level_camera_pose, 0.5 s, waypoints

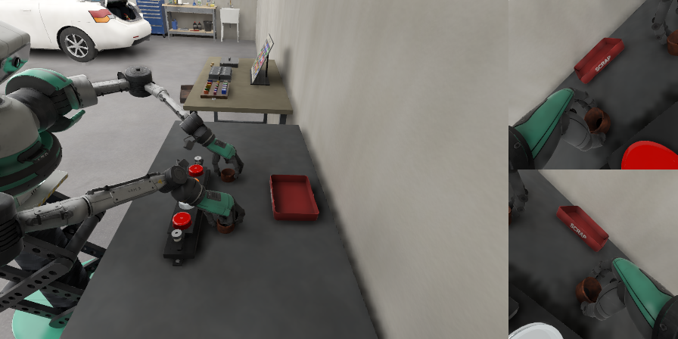R -58 570 524, 13 99 2, 98 -13 17, 48, tips 15 15 125, 24 78 125, 6 79 125, -10 40 65, -22 40 59. L -70 571 764, 11 99 -1, -98 12 13, 49, tips 15 -15 124, 24 -79 126, 6 -79 125, -10 -40 66, -21 -39 60. Base. Camera 596, 3 58 81, 100 -5 0
R486642381513599502598487517048t500500500i500500500m500500500r500500500l500500500 L483643441511599499402512513049t500500500i500500500m500500500r500500500l500500500 B500500500

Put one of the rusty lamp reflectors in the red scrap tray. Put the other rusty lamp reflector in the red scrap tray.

R485631381513599502598487517030t502528494i499487498m500488497r500500496l501500497 L483631441512599499402512513030t502472493i499514498m500514496r500499495l501500497
